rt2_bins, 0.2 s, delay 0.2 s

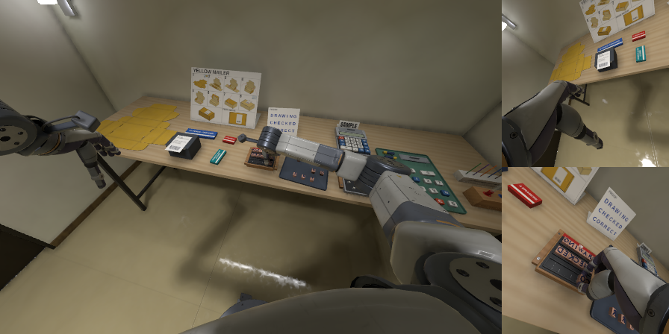R 630 -237 43, 0 0 -100, 85 -52 0, 5, tips 16 32 124, 17 60 126, 6 45 63, -10 42 56, -22 42 51. L 518 260 257, 0 0 -100, -100 0 0, 96, tips 15 12 123, 21 -106 124, 4 -106 125, -13 -107 122, -28 -104 102. Base. Camera 127 -21 573, 66 -18 -73, -26 -96 0

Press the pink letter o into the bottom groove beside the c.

0 128 128 129 128 128 128 218 128 124 128 128 132 128 128 128 130 128 128 128 128 127 129 128 128 128 128 128 128 0 128 128 128 128 128 128 128 128 128 128 128 128 128 128 128 128 128 128
